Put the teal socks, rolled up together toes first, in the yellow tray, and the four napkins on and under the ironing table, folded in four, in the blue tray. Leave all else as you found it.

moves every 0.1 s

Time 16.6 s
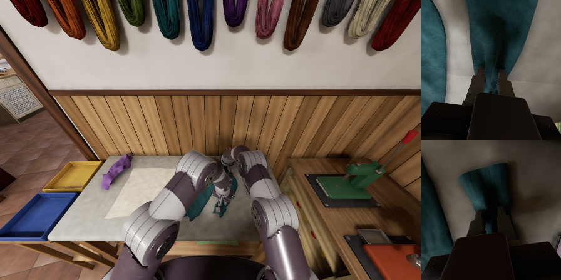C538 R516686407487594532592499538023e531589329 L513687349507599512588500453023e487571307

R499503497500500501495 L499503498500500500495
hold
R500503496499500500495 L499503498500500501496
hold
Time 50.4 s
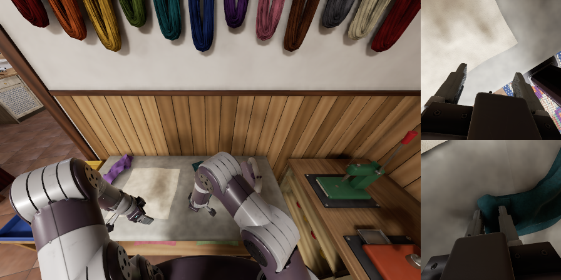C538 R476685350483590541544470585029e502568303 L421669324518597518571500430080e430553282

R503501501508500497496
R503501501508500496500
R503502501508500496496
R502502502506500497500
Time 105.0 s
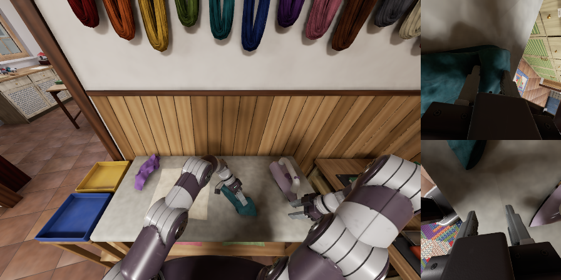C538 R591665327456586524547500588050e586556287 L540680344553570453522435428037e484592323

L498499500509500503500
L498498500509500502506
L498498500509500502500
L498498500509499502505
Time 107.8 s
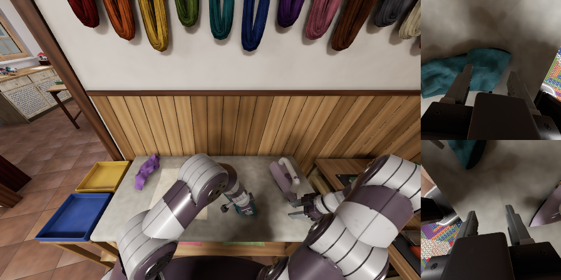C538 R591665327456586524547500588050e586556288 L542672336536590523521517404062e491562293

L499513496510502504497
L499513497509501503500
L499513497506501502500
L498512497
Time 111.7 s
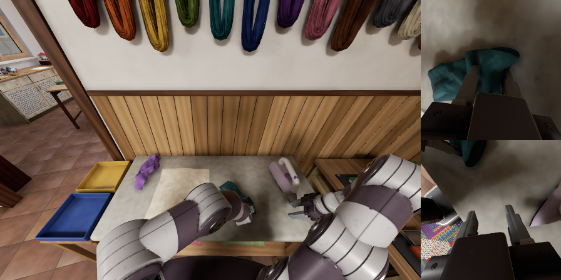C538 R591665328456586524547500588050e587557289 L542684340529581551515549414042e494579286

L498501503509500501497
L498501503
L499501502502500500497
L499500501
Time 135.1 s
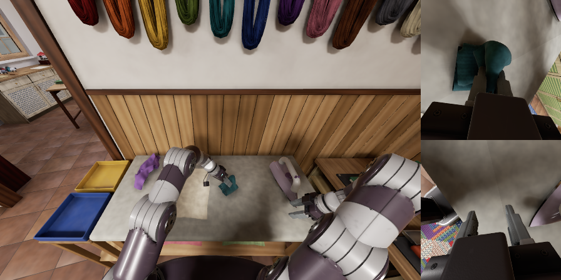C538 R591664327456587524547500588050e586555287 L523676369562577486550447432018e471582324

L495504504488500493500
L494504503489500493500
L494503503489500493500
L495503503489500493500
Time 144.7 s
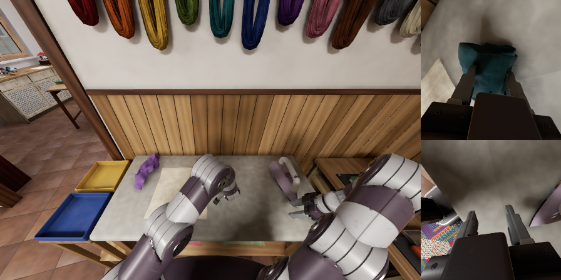C538 R591664327456586524547500588050e586555288 L519681371502577564554552434048e495575307

L496500501501500501497
L497500501501500500497
L497500500501500500497
L497501499500500500497
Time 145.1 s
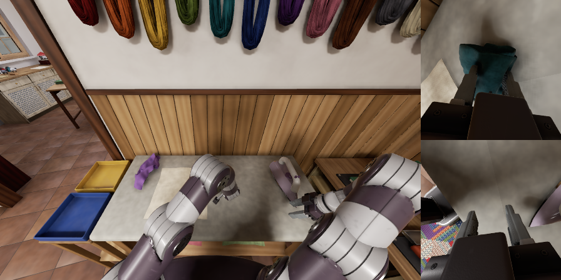C538 R591664327456587524547500588050e586555287 L519681372502577564554553435043e495575307

L497501498500500500497
L498501499500500500497
L498501499500500500497
L498502499500500500497
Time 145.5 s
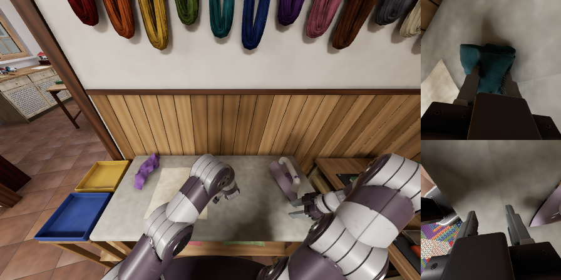C538 R591664327456587524547500588050e586555287 L519681373502577564554553434038e495575307

L498502498500500500497
L498502498500500500497
L498502499500500500497
L498502499500500500497
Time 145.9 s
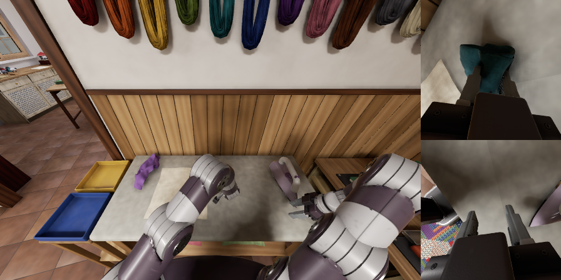C538 R591664327456587524547500588050e586555287 L519681373502577564554553434033e495575307

L498501498500500500497
L498502498500500500497
L498502499501500500497
L497502499501500500497
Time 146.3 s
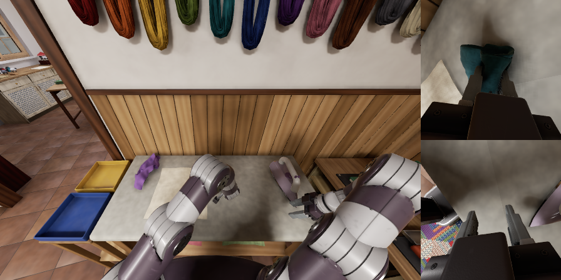C538 R591664327456587524547500588050e586555287 L519681373502577564554554435029e495575307

L497502498500500500497
L498502498500500500497
L498502498500500500497
L498502498500500500497
hold
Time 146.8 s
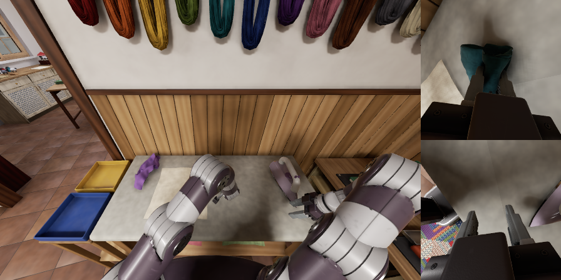C538 R591664327456587524547500588050e586555287 L519681373502577564553554435025e495575307

L498502499500500500497
hold
L498502498500500499497
hold
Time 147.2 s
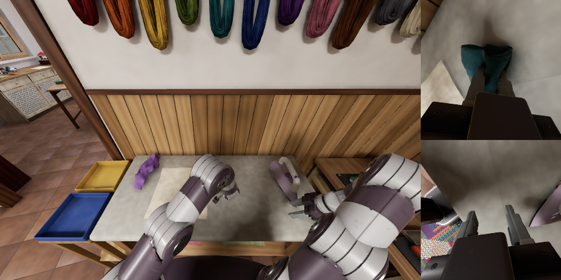C538 R591664327456587524547500588050e586555287 L519681373502576564554553435023e495575308

hold
L498502499
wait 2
L498502498500500500497
hold
L498503498
hold
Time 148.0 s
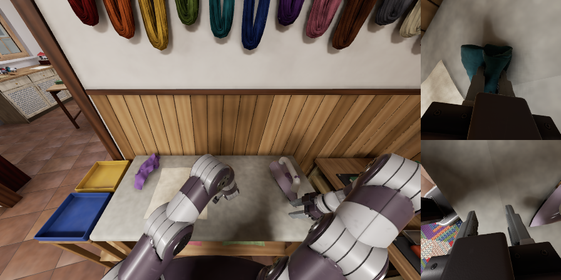C538 R591664327456587524547500588050e586555287 L519682373503576564554553435023e495576308

L498502498499500500497
hold
L498502499500500500497
hold
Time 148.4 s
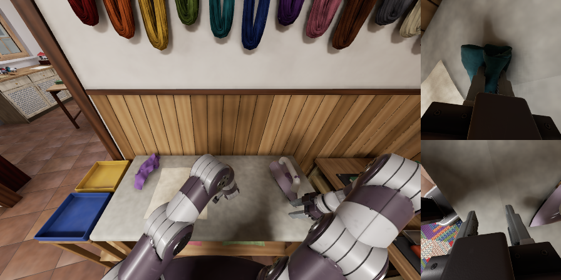C538 R591664327456587524547500588050e586555287 L519682373502577564554553434022e495575308

L498503498500500500497
hold
L498502498500500500497
hold
L498502498500500500497
hold
L498502498499500500497
hold
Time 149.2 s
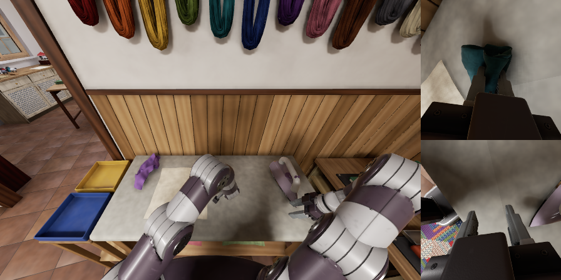C538 R591664327456587524547500588050e586555287 L519682373502577564553553434021e495576308

L498503498500500500497
hold
hold
hold
hold
L498502498
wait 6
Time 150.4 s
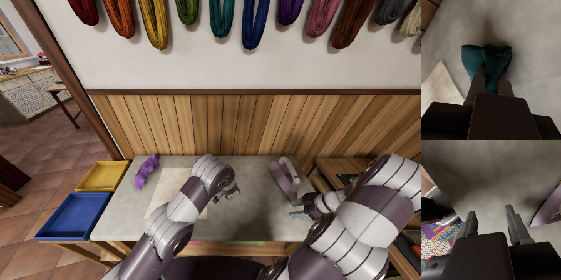C538 R591664327456587524547500588050e586555287 L519682373502577564553554435021e495576308

L497497498497500497500
L496491498495500495500
L496489498494500495497
L496489498493500495497
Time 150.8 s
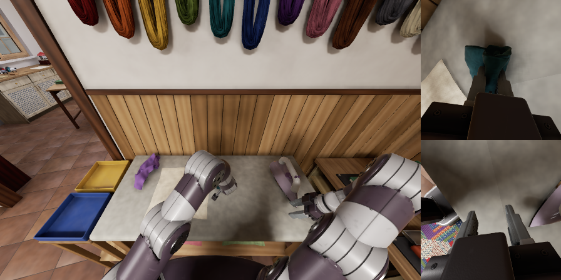C538 R591664327456587524547500588050e586555287 L518678373507581558557545431020e492571307

L496489498493500495497
R498500498500501500500 L496488497494500495497
R494500496498506498500 L495487495494498495497
R490499495497512496500 L494485494495497495497
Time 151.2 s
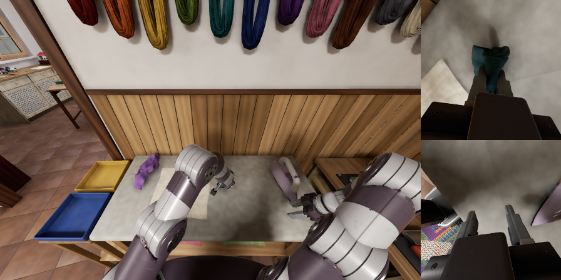C538 R589664327459588525552501585050e584554287 L518671373512586550561534428019e486566307

R488497494497515495500 L493485494495497495497
R487497494496516495500 L494486493495496495497
R488499494496516495500 L496485493496496494497
R488499494496515496500 L497485493496496494497
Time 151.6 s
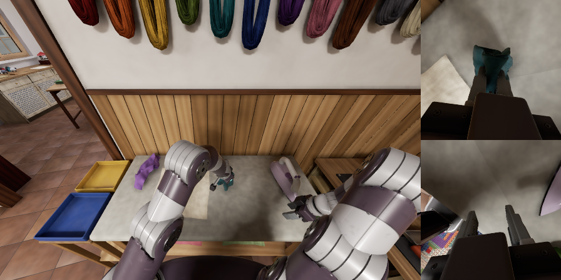C538 R584662325472592528571501570050e577548284 L517663373516588545567524430019e482560305

R488498493496515496500 L497484495496496495497
R487499493496515496500 L496485495496496495497
R483500494496515497500 L494487497497495496497
R479500495495516498500 L491490499498493498500
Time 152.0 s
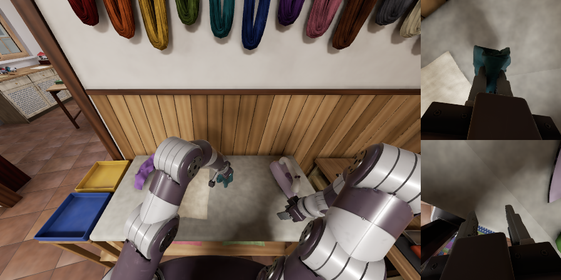C538 R578662323483595527586501552050e569544282 L515656373519589542573515433018e477556303

R477500494495516498500 L489491500499492499497
R477501494495516498500 L488492500500492499500
R477502494496516499500 L488492500499492499497
R478502494496516499500 L489492500499493499500
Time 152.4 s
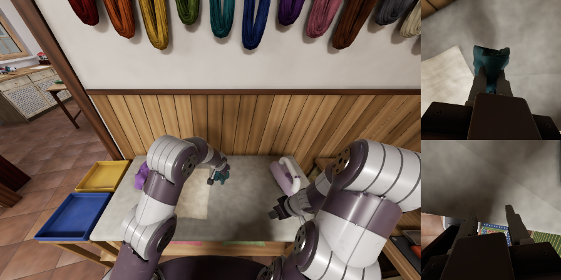C538 R569661322492597524596501529050e560541282 L510652375516589542581513442018e475553301

R478502494495515498500 L489492500499493499497
R478503494495515498500 L488492500499492499500
R478504494496515499500 L489492500500492499500
R480504493496514499500 L490493500500493499497
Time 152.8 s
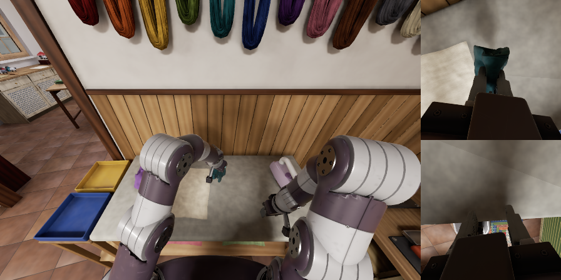C538 R560660322499598519600499507050e553539282 L506648376513589543587511451018e473551300

R485504490497510500500 L493495499500495499500
R493504491498505500500
hold
hold
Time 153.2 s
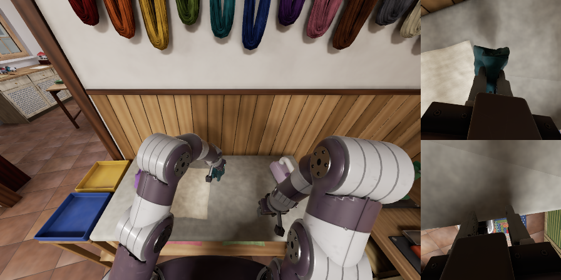C538 R558660322501598518600498500050e550539282 L505647376512589543588510454018e472551299

hold
L499501497500500500500
hold
hold
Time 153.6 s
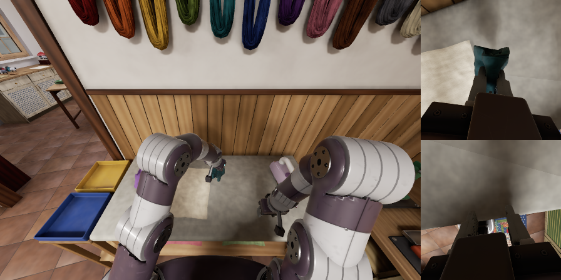C538 R558660322501598518600499500050e550539282 L504647376512589543588510454018e472551299

hold
hold
hold
hold
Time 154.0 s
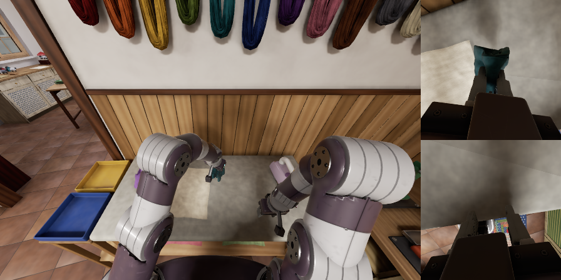C538 R558660322501598517600499500050e550539282 L504647376512590543588510453018e472551299

B500503500
B500510500
B500519500
B500528500
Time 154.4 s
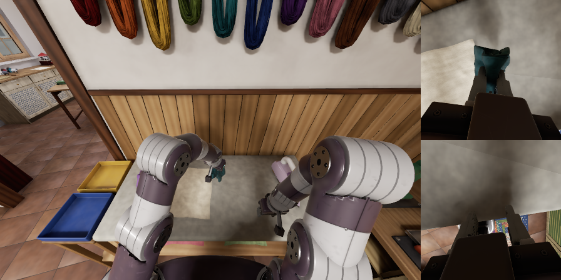C538 R557660322501598518600499500050e549539282 L503647376512590543588510453018e471550299

B499537500
B499544499
B500550499
B500556499
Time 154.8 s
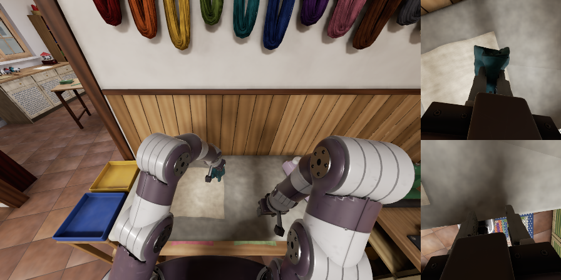C538 R558660322501598518600499500050e553539283 L504647376512589543588510454018e475550300

B499561500
B499565500
B499568499
B500570499
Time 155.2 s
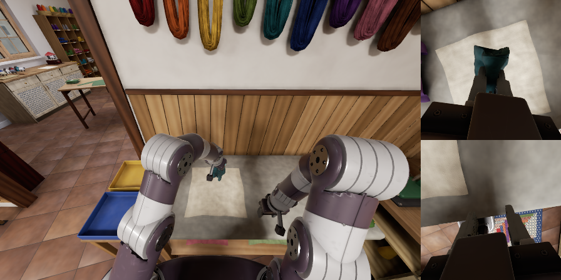C538 R559660323501599516600499500050e557539286 L506647378512590543588510454018e479552303

L502500498 B500571499
L500499497 B499570499
B498569500
B499567500
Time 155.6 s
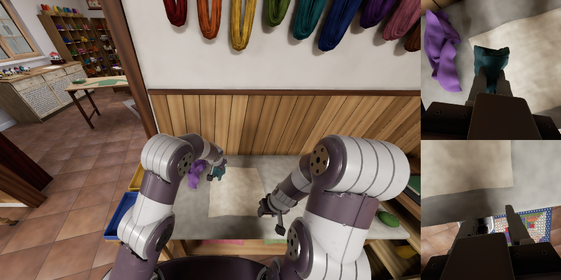C538 R560660323501599517600499500050e557539286 L507647379513589543588510454018e479552304

B500563499
R504505498 B500558499
B499552500
B499545500
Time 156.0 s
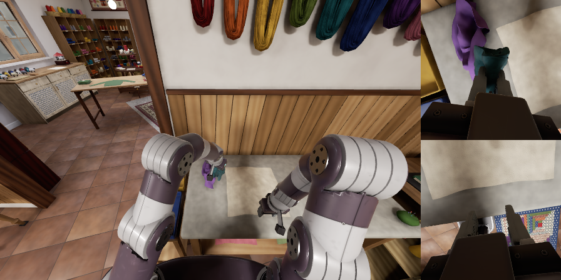C538 R559660325501599517600499500050e555539289 L506647380512589543588510453018e476552306

B499538500
R498501504 B500531500
R497498505500500500500 B501523500
R499497502501500501500 B501515499
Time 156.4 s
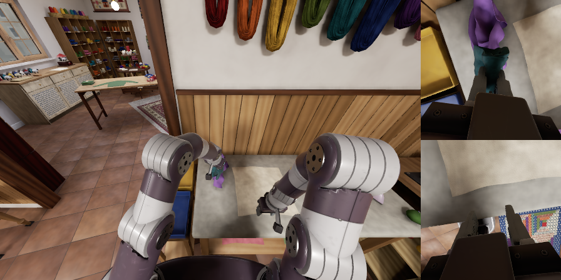C538 R558661326501599517600499500050e553540291 L505647381513590543588510454018e475553307

R502498499501500501500
hold
hold
hold
